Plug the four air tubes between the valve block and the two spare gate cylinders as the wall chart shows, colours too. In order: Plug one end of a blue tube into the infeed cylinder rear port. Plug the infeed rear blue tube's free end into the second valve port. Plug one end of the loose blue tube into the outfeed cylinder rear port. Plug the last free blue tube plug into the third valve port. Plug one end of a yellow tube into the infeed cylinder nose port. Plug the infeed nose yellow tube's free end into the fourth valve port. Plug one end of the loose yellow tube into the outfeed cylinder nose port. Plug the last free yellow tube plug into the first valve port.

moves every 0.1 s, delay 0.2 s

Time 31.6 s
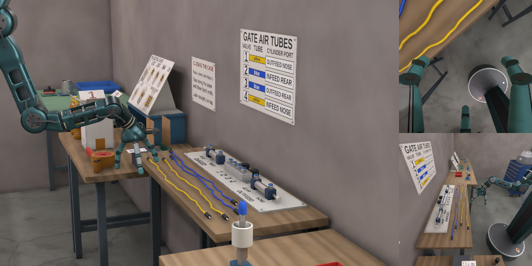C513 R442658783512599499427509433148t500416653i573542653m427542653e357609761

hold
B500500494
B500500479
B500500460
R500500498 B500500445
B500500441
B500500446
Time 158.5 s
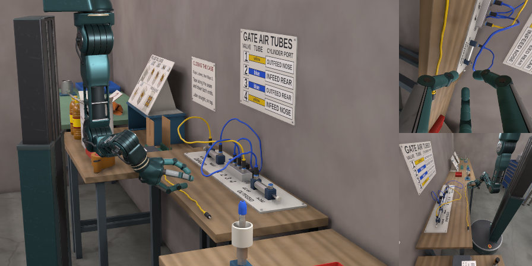C513 R487652723589534530538408494032t500476652i521512653m478513652e411627762

R506500489484490505500t500493504i508505505m493504505
R506500489485490506500t500495502m494503503
R506500489485490506500
R506500489484490506500
R506500490484490505500
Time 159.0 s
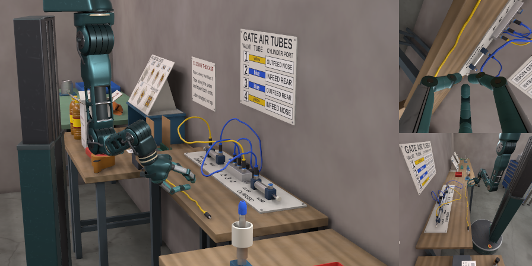C513 R490653718579552533545415527020t500480652i515509651m485509651e416627754

R506500490484490505500
R506500490484490505500
R506500490485490506500
R506501490485490506500
R507501489484490505500
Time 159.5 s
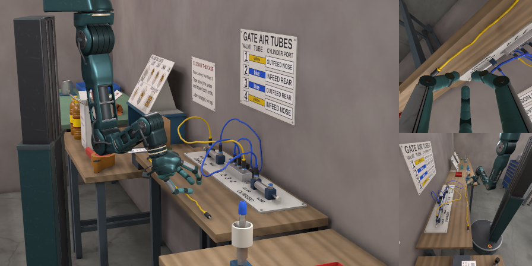C513 R493653712567568530545431557027t500478652i519511652m481511652e421627750

R506501490484490505500
R506500490484490505500
R506500490484490505500
R506501490485490506500
R506501490485490506500
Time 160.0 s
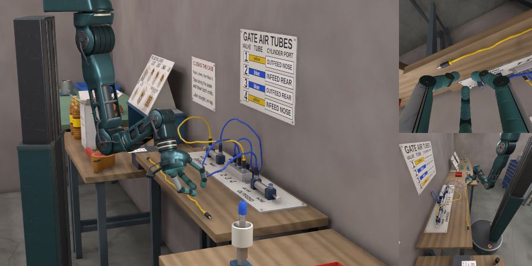C513 R496654706555581520538454580028t500478652i519511652m481511652e425626748

R506500490484490505500
R506500491484490505500
R505502492485491505500
R504503492487492504500
R503507494491494503500
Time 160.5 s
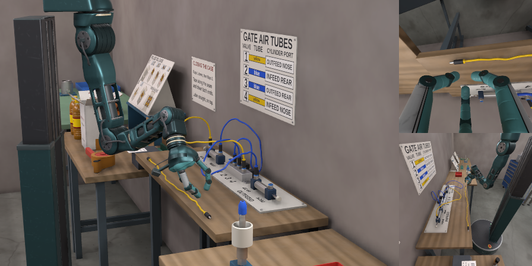C513 R498655701544590505525482595028t500478652i519511652m481511652e427626749

R502510496494496502500
R501508498
hold
hold
hold
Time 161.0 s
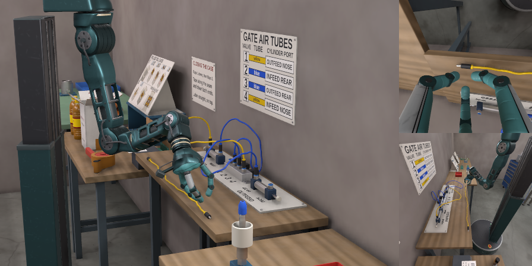C513 R500658698539592496516498599028t500478652i519511652m481511652e427626750

R502505500500500505500
R505509499501501511500
R508512498501501515500
R508513498501501517500
R507514499502500517500
R507514499502500516500
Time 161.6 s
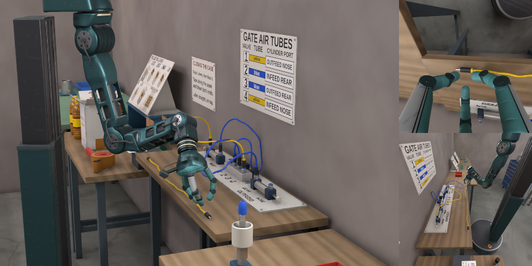C513 R501661697527596496517499598028t500478652i519511652m481511652e433624747

R505515499501500513500
R503516500501500509500
R501515500500500505500
R500512500500500502500
R500507500
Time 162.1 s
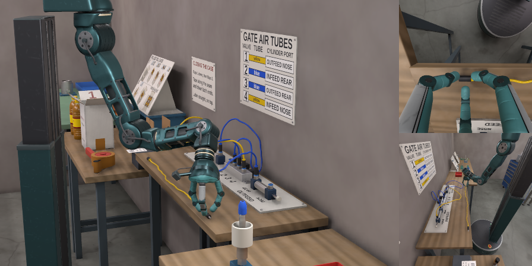C513 R503669697502600499518500598028t500478652i519511652m481511652e446619743

hold
hold
Rt500502500i499499500m502499500
R500502500t500504500i497498500m504498500
Rt500504500
Rt500504500i497498500m504498500
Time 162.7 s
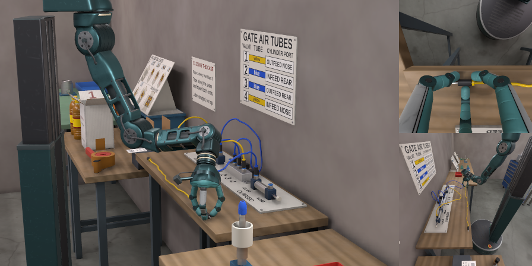C513 R503672697500600499517501598026t500479652i519511652m481511652e447619743

Rt500504500i497498500m504498500
Rt500502500i497498500m499500500
Rt500499500i496498500
Ri499499500
Rt500514493i485491491m518490490
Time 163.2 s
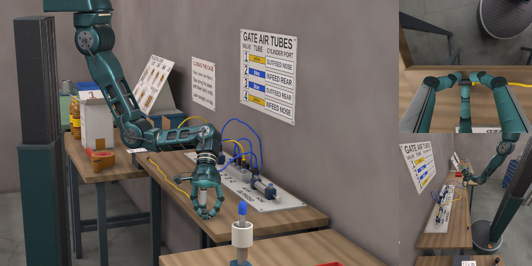C513 R503672697500600499518501598019t500483653i515509652m484509652e447619743

Rt500527484i470483476m533481476
Rt500535476i461478462m542476462
Rt500527480i466480466
Rt500523483i469482469
hold
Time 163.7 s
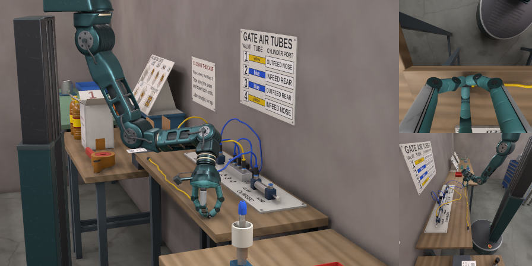C513 R503672697500600499517501598005t500494647i507504648m484509651e447619743

hold
Rm542476462
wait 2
R501489500501501500500
R502478502502502499500
R507476504506505497500
R509484507511508495500
R512489508513510494500
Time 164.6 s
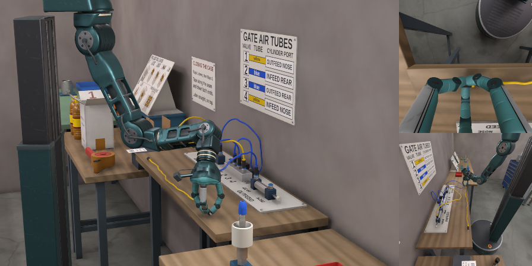C513 R503668697501600500519499598005t500494647i506504648m484509652e447618742

R512493509514511494500
R513494510515511494500
R513495510515511493500
R512495510514511493500
R512495510514511494500
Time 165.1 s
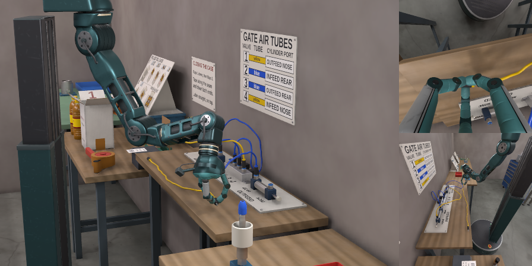C513 R509663702513597521534476591005t500494647i506504648m484509652e451615737

R512494510515511494500
R512495510515511493500
R512495510515511493500
R512495510514511494500
R513494510514511494500
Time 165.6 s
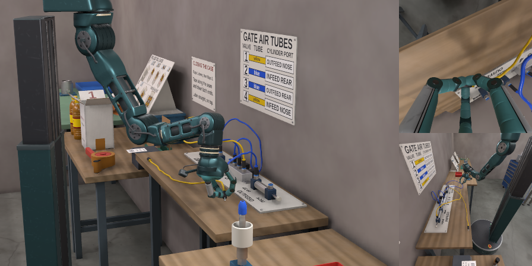C513 R516660708530586540546450574005t500494647i506504648m484509652e453613733

R512495511514511493500
R512496511515511493500
R512496511515511493500
R512495510515511493500
R512495511514511494500
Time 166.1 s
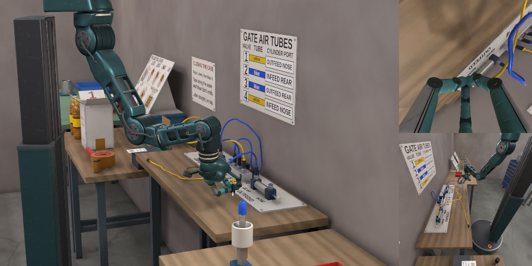C513 R523657714549570552550429549005t500494647i506504648m484509652e451613730

R512495511514511494500
R512496511514511493500
R512496511515511493500
R512496512515511493500
R513495511515511493500
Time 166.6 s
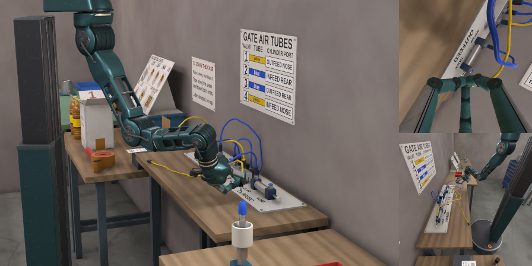C513 R530654719566549556548414519005t500494647i506504648m484509652e449614730

R512496512514511494500
R512496512514511494500
R512496512514511493500
R513496512514511493500
R513495512514511493500
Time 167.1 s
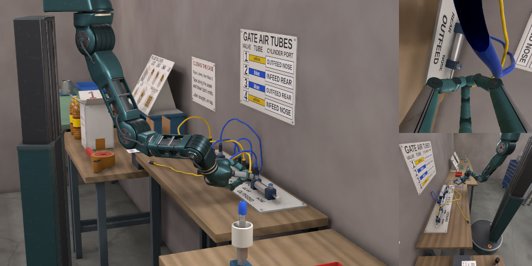C513 R537651725582527551538408487005t500494647i506504648m484509652e445617733

R511496511514510494500
R510496510512509495500
R508497508510507496500
R507497507507505496500
R503499503504503498500
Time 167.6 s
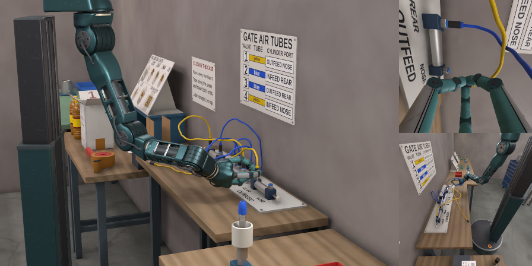C513 R544648730592506539523411460005t500494647i506504648m484509652e442620738

R501500501
hold
hold
hold
hold
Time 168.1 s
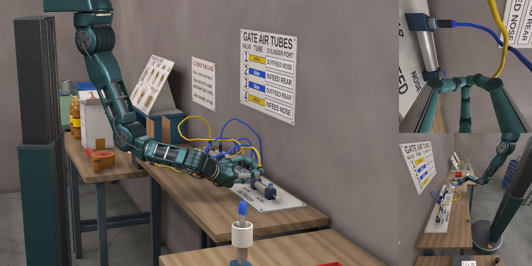C513 R546647732594500535518414453005t500494647i506504648m484509652e441620740

R504500502
R509501504
R514502506500500499500
R516503506
R517505506
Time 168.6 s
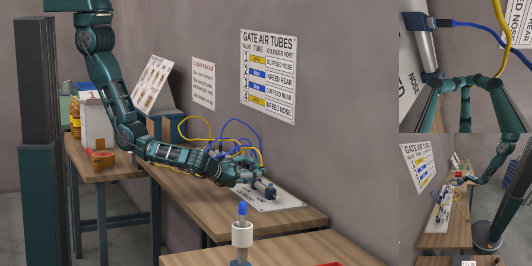C513 R548648733594500535518413453005t500494647i506504648m484509652e442620739

R516507506499500500500
R510509504
R505511502
R501511501
R500508500
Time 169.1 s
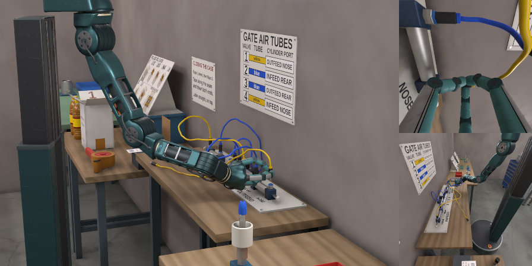C513 R555651735594499535517413454005t500494647i506504648m484509652e449617738

R500506500
R500505500
R500503500
hold
hold
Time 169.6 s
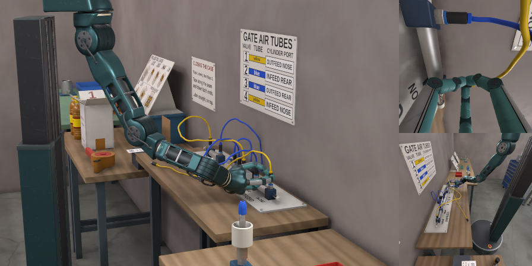C513 R555654735594499535516413454005t500494647i506504648m484509652e451615737

R500503500
R500506500500501501500
R500509501500500502500
R499511501500500503500
R499511502500500503500
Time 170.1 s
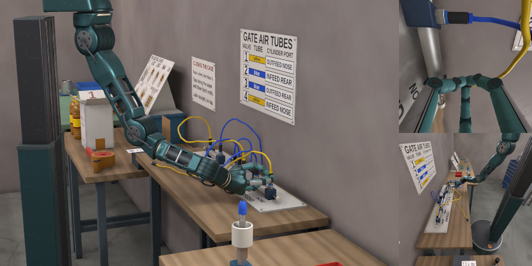C513 R555655735594499534516413454004t500495647i506504648m484509652e451615737

R498514502
R498516502501500504500
R498517503
R498516503
R497517503500500504500
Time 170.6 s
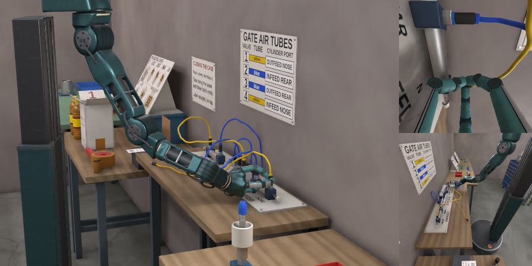C513 R555657736594501534518413454004t500495647i506504648m483510652e452614737

R497518503
R497518503501500505500
hold
hold
R498511502500500502500
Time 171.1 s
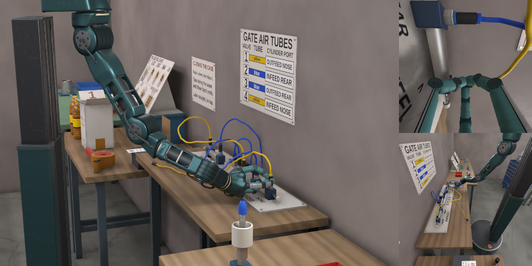C513 R555658736594501534518413454004t500495646i506504648m483510652e453614736

R499504501500500499500
R500500500
R500497500
R500496500
R500497500
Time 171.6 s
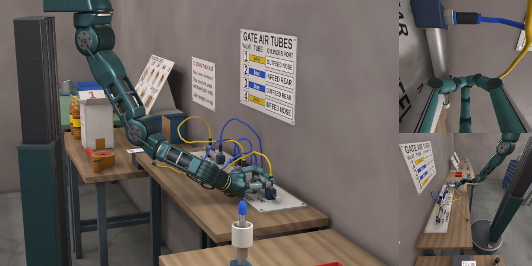C513 R555657736594500534517413454004t500495647i506503648m483510652e451615737

R500500500
R500503501
R500504501
hold
hold
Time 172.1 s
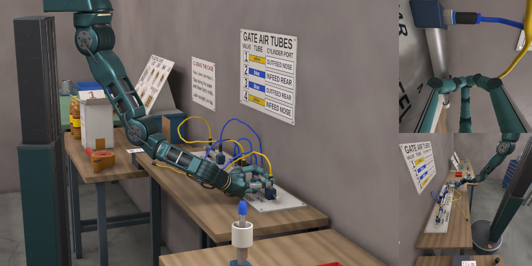C513 R555657736594500534517413454004t500495647i506503648m483510652e451615737

R499504501500500500500t500521484i470483470m542476462
R499504500t500513491i478487481m534480474
R498503500t500497501i497498497m515491492
R497502500t500484505i511507504m499500500
R495500499t500483506i513508505m497502501
R492498498t500483505i513508504
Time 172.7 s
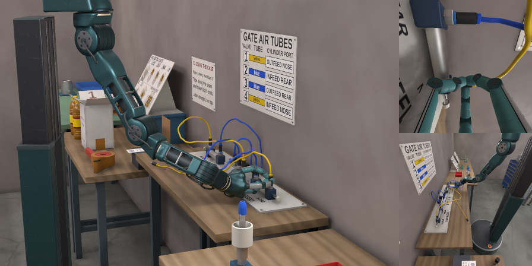C513 R555657735594499534516413454005t500494647i506504648m483510652e452615737

R484496495t500492503m498501500
R475496491t500499501i503502501m499500500
R465498486502501500500t500502500
R459500482503502500500i499500500
R454502480505504501500
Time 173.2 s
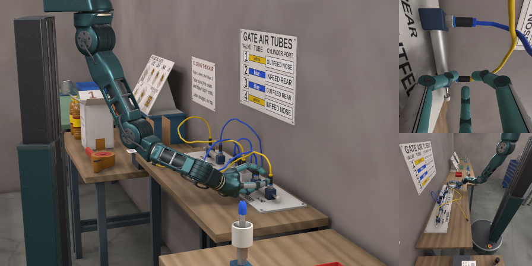C513 R549656733594500534517413454031t500476653i520512652m480511653e445618738

R451502480506505502500
R448500482507507504500
R448497485508507506500
R449495491509508509500
R452494495510508511500
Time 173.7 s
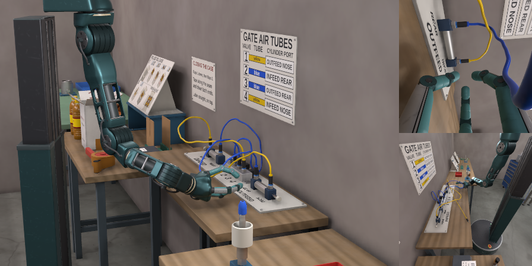C513 R525657724596501527516418445029t500478653i520511652m480511653e427625744

R459494501510508513500
R466493506509508514500
R473492511508508515500
R477492515508507515500
R482491520509507515500
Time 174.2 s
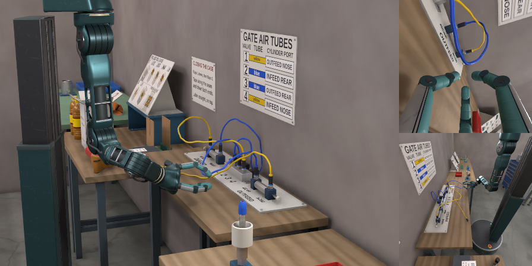C513 R502654722597517514522432430029t500478653i520511652m480511653e414627756

R485491525509507515500
R488490529508507516500
R489490532508506516500
R490490536508506516500
R491491539508505516500
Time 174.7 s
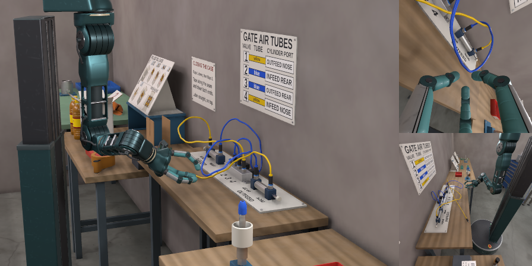C513 R493650733590542506528450418029t500478653i520511652m480511653e406627767

R490492542507505516500
R489494544506504517500
R487496547505504518500
R486497549505504518500
R484499551505504517500
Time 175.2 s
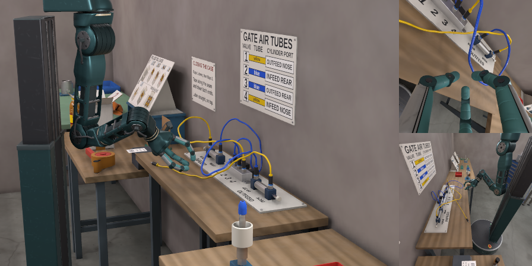C513 R487646753575566504532470410029t500478653i520511652m480511653e398626768

R483500551505503516500
R481502551505503514500
R480503551505504513500
R478504550505504511500
R477505550505504510500
